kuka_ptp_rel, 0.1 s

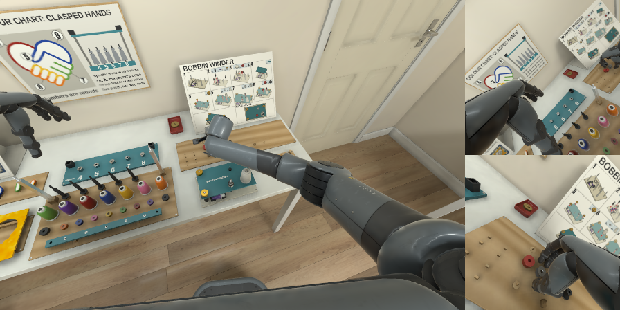R joints 51 14 -64 61 24 -52 54, 678 33 17, 0 0 -100, 97 22 0, 32, tips 16 23 124, 26 71 124, 6 71 125, -13 40 67. L joints 3 58 22 131 59 -96 24, 480 400 324, 0 1 -100, -100 -1 0, 96, tips 17 13 122, 29 -106 123, 6 -107 125, -18 -107 121. Torso joints 703. Base. Head -5 52. Camera 125 -6 645, 61 -5 -79, -9 -100 0

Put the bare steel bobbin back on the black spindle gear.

R: PTP_REL {A1 0.02, A2 -0.04, A3 -0.01, A4 -0.06, A5 0.01, A6 0.01, A7 -0.01}
